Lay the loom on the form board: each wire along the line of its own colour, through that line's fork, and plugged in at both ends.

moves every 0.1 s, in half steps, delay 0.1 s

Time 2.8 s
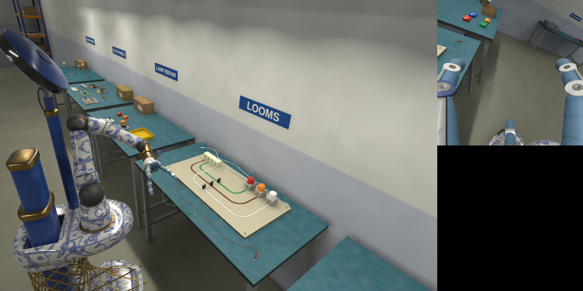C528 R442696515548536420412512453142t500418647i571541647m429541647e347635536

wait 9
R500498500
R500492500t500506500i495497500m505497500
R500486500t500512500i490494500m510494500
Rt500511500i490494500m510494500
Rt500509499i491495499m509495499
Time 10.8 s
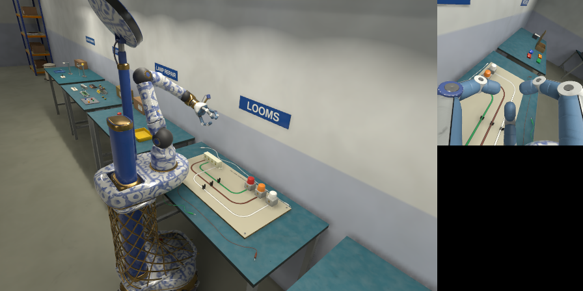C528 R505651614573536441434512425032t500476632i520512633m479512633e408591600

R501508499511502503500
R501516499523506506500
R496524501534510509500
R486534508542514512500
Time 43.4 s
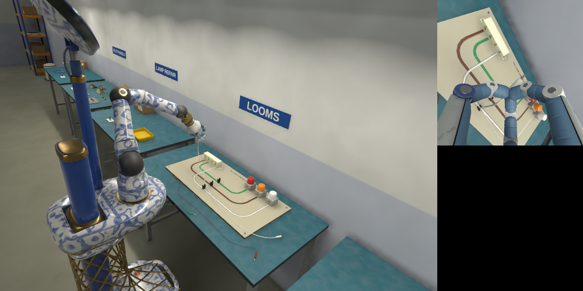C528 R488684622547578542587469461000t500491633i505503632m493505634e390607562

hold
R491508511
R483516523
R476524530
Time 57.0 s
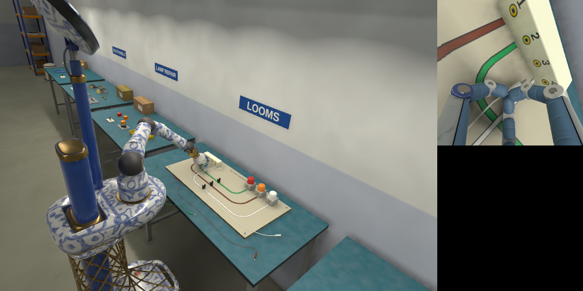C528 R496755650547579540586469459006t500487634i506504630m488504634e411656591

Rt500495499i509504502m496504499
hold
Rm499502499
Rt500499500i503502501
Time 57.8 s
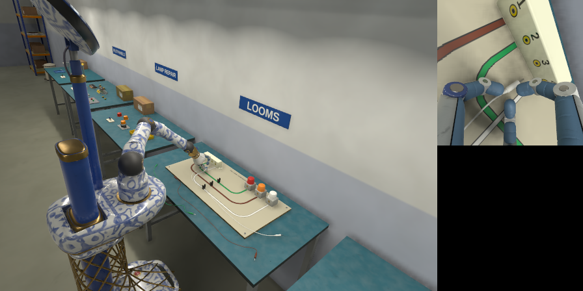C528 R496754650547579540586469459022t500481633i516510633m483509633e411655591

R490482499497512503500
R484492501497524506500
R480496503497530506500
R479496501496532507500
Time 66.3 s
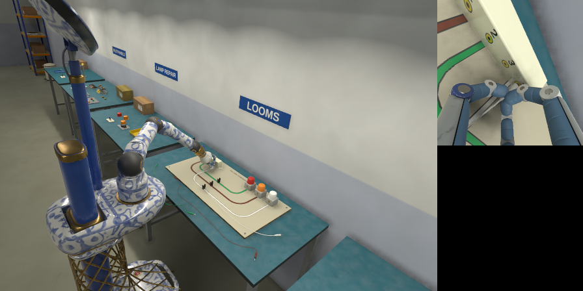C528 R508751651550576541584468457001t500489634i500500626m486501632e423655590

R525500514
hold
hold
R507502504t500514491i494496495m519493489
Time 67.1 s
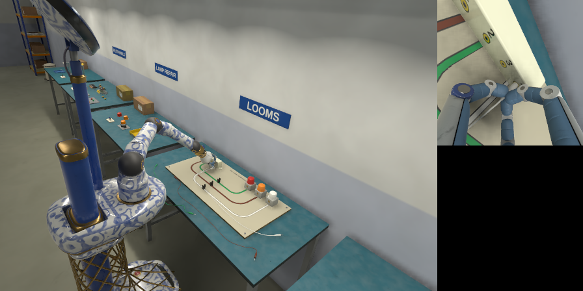C528 R509751651551575542584468456002t500488634i500501627m486502633e420656591

R492484491t500499499i501500499m499500499
R486464486t500495500i505503501m497503500
R480448480t500492500i513507504m495506500
R476430473t500494499i514507505m497507500
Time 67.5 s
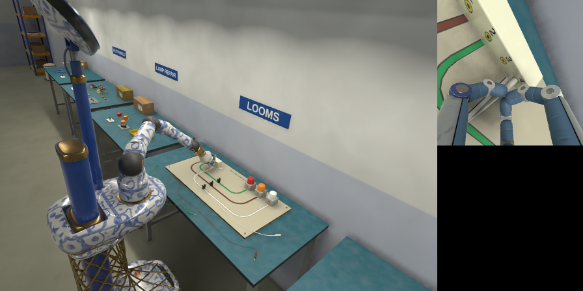C528 R506746648551575542584468456008t500484634i503502627m484503632e415650590

R475418463i511506505m500505500e462422479
R478410455501500499500t500500499m501503500e462416473
R481410449i503502502m501502500
R483410446i502501501m501501500
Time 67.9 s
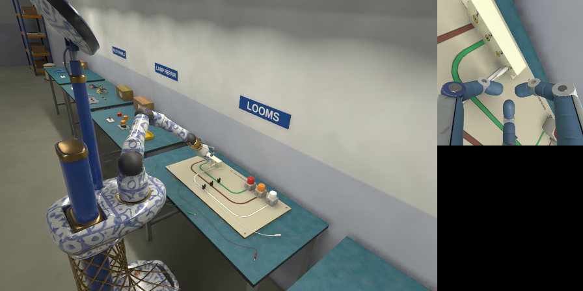C528 R502731642551575542584467456022t500480633i515509632m482509632e409639586

R488414445
R489414443499500499500
R491414442e486418443
R492414441500498500500e492416435
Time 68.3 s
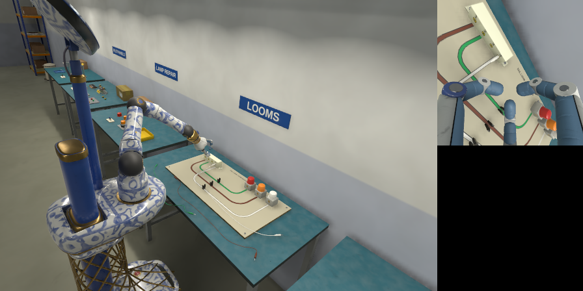C528 R499712631552574543584467456023t500480633i516510633m483510632e403622578

R493416439
R493414439
R492416441
R492414441499500499500
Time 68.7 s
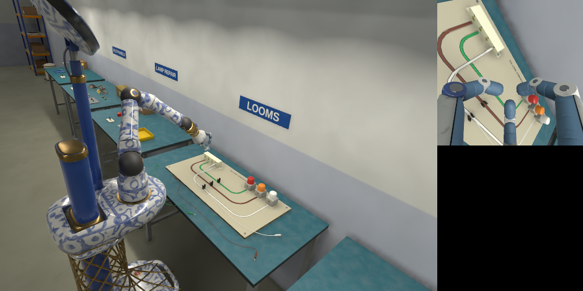C528 R497692617551574544584467457023t500480633i517510633m483510632e400603560

R493416442
R495426449500500500500
R496438456
R499464473
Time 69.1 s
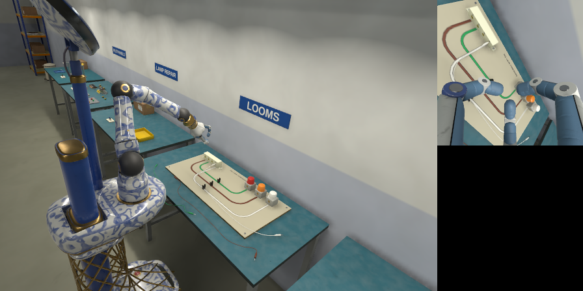C528 R496676606551573544584467457023t500480633i517510633m483510632e395595547

R501484490
hold
hold
hold
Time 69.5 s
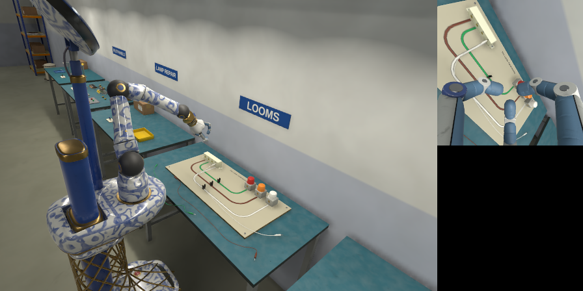C528 R496673603552574544584467457023t500480633i517510633m483510632e394595546

hold
R500496500501500499500
R507482499503500497500
R520456492509500494500
R535428482514500492500e519470451
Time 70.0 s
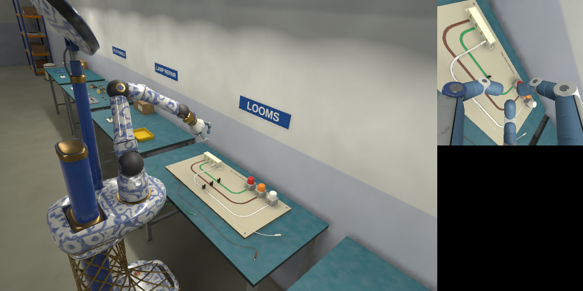C528 R497670603553572545584466457023t500480633i517510633m483510632e395594544

R554404466520502489500e530462431
R573394445523506489500e543460415
R592400423523510489500e559462403
R611422399521514493500e577468399
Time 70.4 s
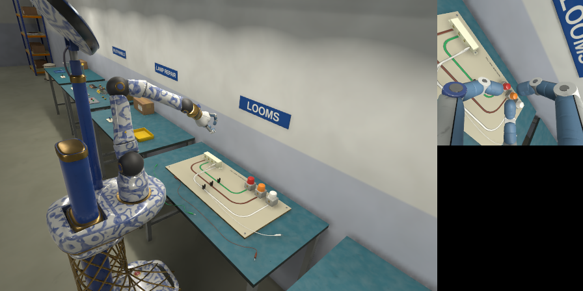C528 R509650595559561553580467450023t500480633i517510633m483510632e403586528

R627458375517518497500e595478397
R632506364511522503500
R631556357503522506500e618504420
R624598355496522510500e622518436
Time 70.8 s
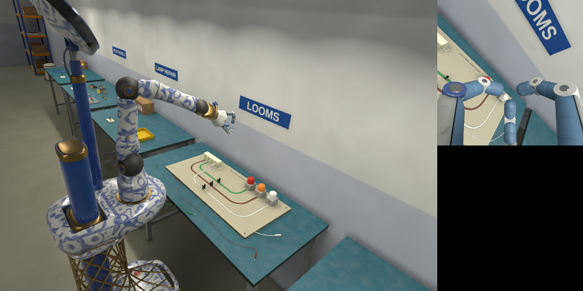C528 R532643573565555552573472438023t500480633i517510633m483510632e419583512

R604634364486520514500e622530456
R583652373480518517500e615538471
R559654386476514515500e600540488
R537644401476512515500e585540501
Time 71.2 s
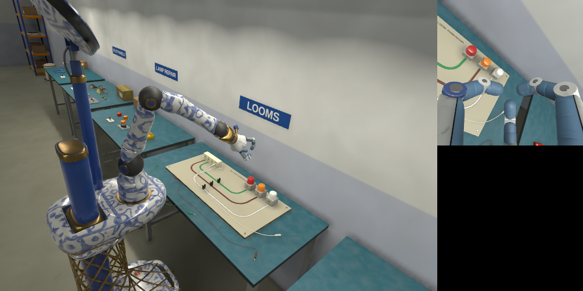C528 R555668544566565539567473431023t500480633i517510633m483510632e444589502

R522616422479508513500e565534506
R510586442482506510500
R503550466487502504500
R500520486493502501500
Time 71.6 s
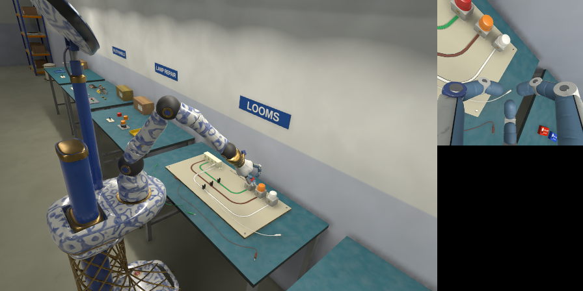C528 R561695525560576524566469432023t500480633i517510633m483510632e460597502

hold
hold
hold
R510514493
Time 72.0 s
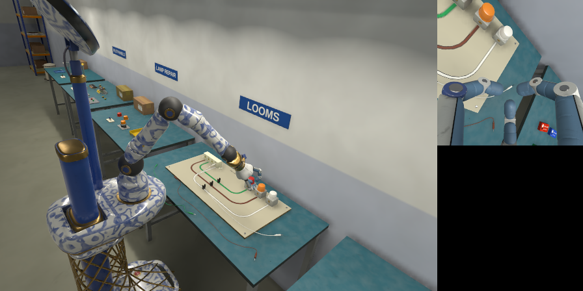C528 R561696524560577522566468432023t500480633i517510633m483510632e460597502

R521532487500504503500
R537556478499506504500
R547572473499508504500
R551578469499508504500
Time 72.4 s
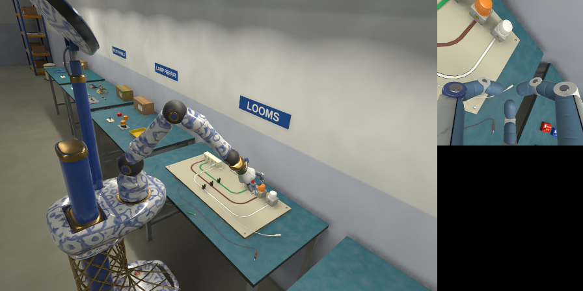C528 R565703522560578520565469431023t500480633i517510633m483510632e466601502

R553580468499510504500
R551580469499510504500
R551582469499510504500
R551582469499510504500
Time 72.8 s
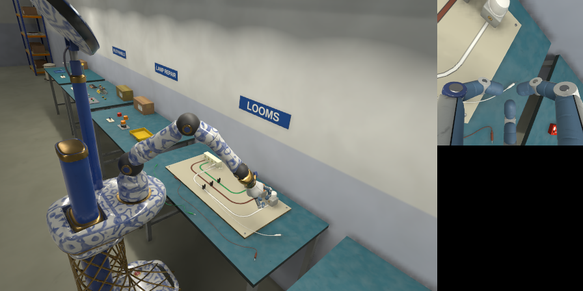C528 R577722514557580515561471426023t500480633i517510633m483510632e483619503

R551584469499510504500
R547584471499510504500
R545584472499510504500
R538576476500508503500
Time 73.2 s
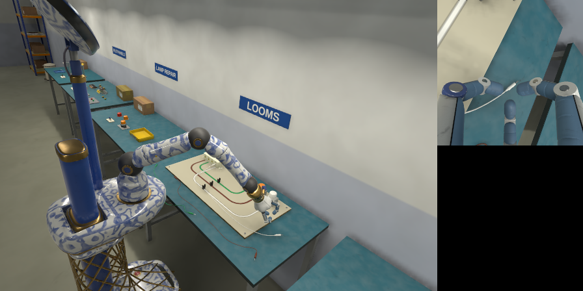C528 R587740508555583511557473423023t500480633i517510633m483510632e493637506

R530566482499506501500
R520548486
R513532493500504500500
R507516496
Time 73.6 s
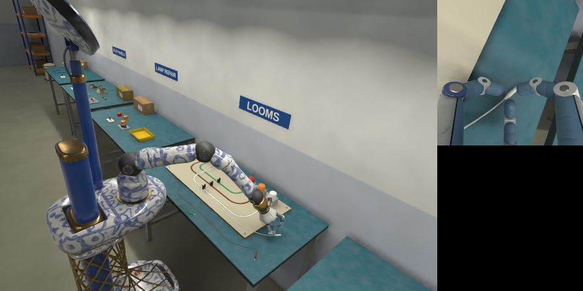C528 R592751505553584509555473421023t500480633i517510633m483510632e496648507

hold
hold
hold
R501504490
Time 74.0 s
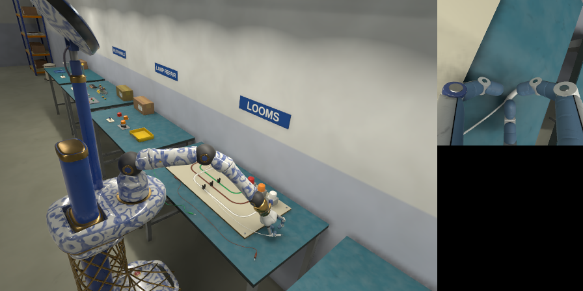C528 R593753504554584508554473420023t500480633i517510633m483510632e497651508

R503508480499502499500
R503512475499504499500
R504514479
R503514489500502500500
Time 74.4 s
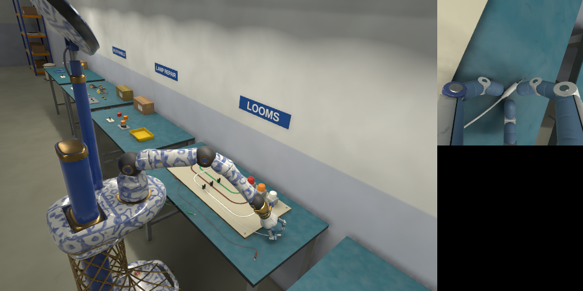C528 R594756500554584507552473419023t500480633i517510633m483510632e497653505

R501512496t500503500i498499500m502499500
R500510500t500505500i496498500m504498500
Rt500505500m504498500
R499506499t500505500i496497500m504498500
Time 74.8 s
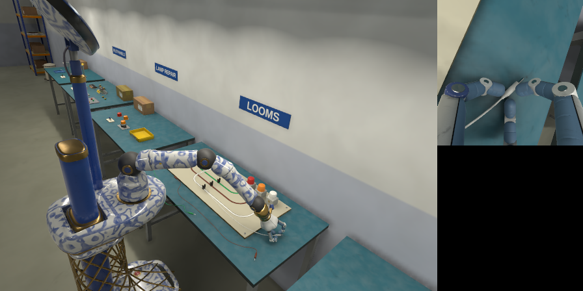C528 R594757499554584507552473419017t500484633i514508633m485508633e497655505

R501506499t500504500i496497500m504497500
R501506499t500504500i496497500m504497500
R501506499t500504500i495498500m504497500
R500506500t500505500i495498500m504497500
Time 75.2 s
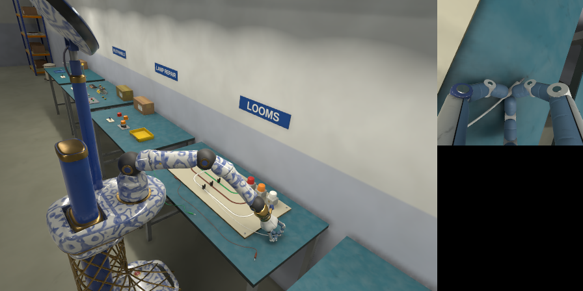C528 R594758499554584507552473419007t500489633i510505633m490506633e497655505

Rt500501499i498499499m502498499
Rt500503497i495497496m505497496
Rm505496495
Ri496498497
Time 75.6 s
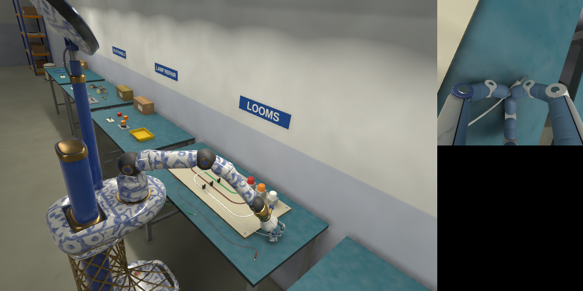C528 R594758499554584506552472419004t500489633i507504631m491506633e497655505

R501500501t500504497i498499499m505496495
R501492501m506495495
R500476500t500506496i497498499m507494494
R500464500
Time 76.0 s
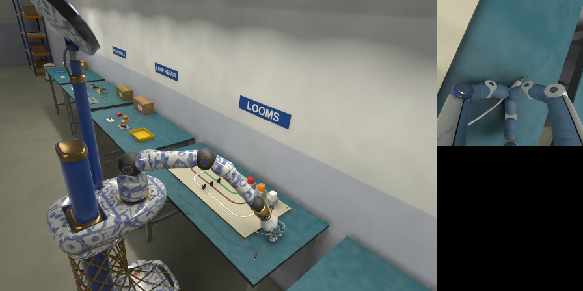C528 R594756499554584507552473419002t500490632i506503630m492505632e497653505

R500474500i495497497m507495495
hold
R500498500
hold
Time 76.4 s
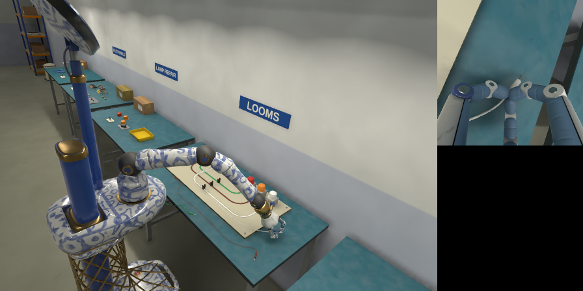C528 R594753499554584507552473419001t500490632i505503630m492505632e497651506

R499498501
R497490514499494499500
R496480532500488497500
R491464554501480493500
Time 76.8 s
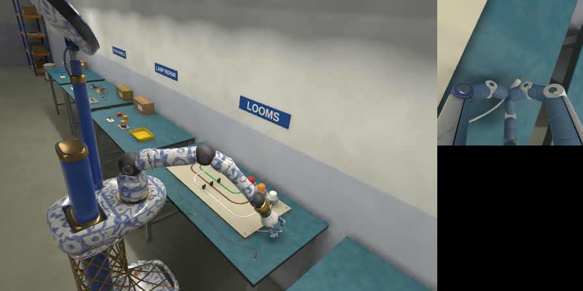C528 R594750502555583509555472421001t500490632i505503630m492505632e496648506

R488456571504474490500
R485456582504470490500t500506496i495497497m508495494
R482464588504470490500t500507496i494497496m509494493
R478476592504470490500t500508495i493496495m510494492
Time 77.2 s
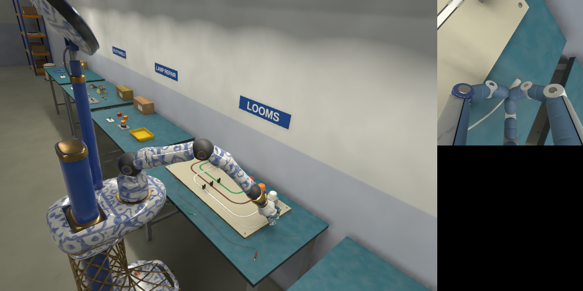C528 R591742519558579521567469433001t500490632i505503630m492505632e493640500

R474488590507468490500i492496495
R471506590507468490500m511493491
R470522586507470490500i492495494
R471532573507476493500
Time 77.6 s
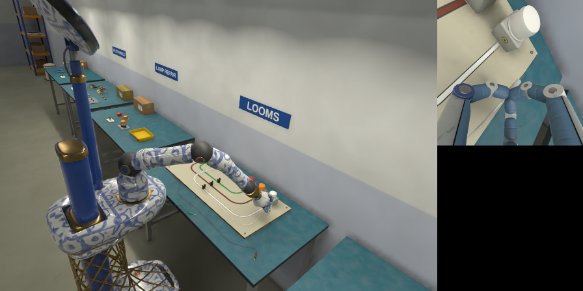C528 R586742536557574534577466446001t500491633i505503630m492505633e493640494

R474536556506482494500
R480530539503490497500i493496496m509494493
R486522525t500506496i494497497m508494494
R493510513i495497497m508495494
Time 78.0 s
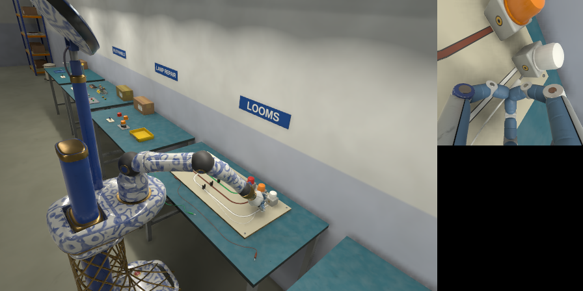C528 R581748547556572542581465453001t500491633i505503630m492505633e494649489

hold
R500500500
hold
R501500501
R510500501501500501500
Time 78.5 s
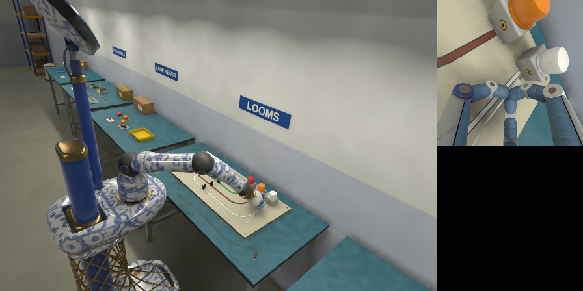C528 R580749548555572542581465453001t500490633i505503631m492505633e494650489

R518498504503500500500
R518498507
R513500507
R507502504
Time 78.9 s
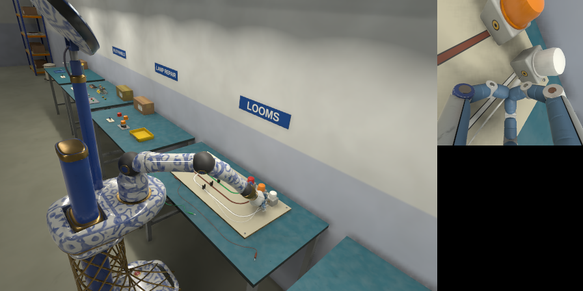C528 R584749549555571543581465453001t500490633i505503631m492505633e495652492

R507504501
R506504500
R506506500
R506506500
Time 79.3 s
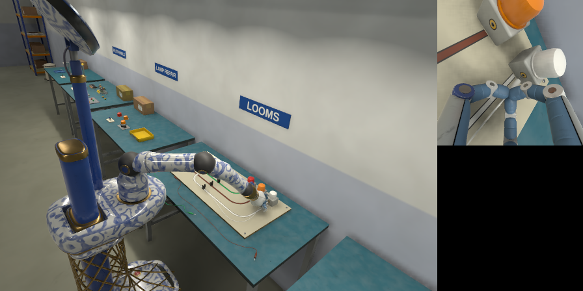C528 R585750549555571543581465453001t500490633i505503631m492505633e496653493

R506504500
R506502503
R507500507
R507496510i494497496m509494493
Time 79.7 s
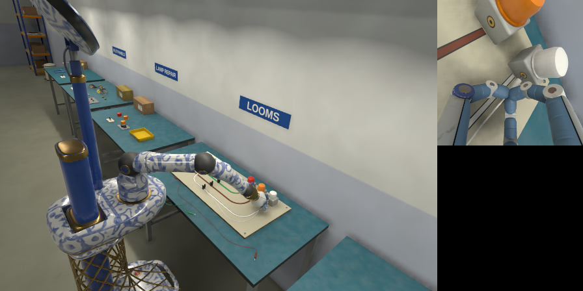C528 R586751550555571543581465453001t500490633i505503630m492505633e496654494

R508494514t500508495i493496495m510494492
R511496514t500509494i492496494m511493491
R513500513
R514498511
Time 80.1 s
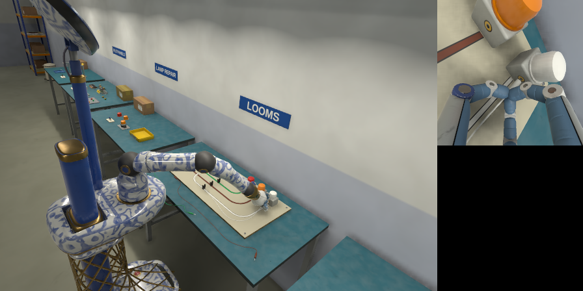C528 R587750551555571543581466453001t500490633i504503630m491505633e496654497

R517498514
R520498517
R521500519
hold
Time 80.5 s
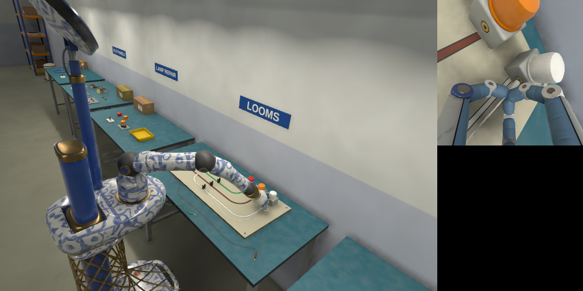C528 R588750552555571543581466453001t500488633i502501628m488503632e497654499

hold
R513500513
hold
Rt500513492i494496497m517494490
R515500516t500516488i490494492m522491484
R518500519t500517488i489493491m523491483
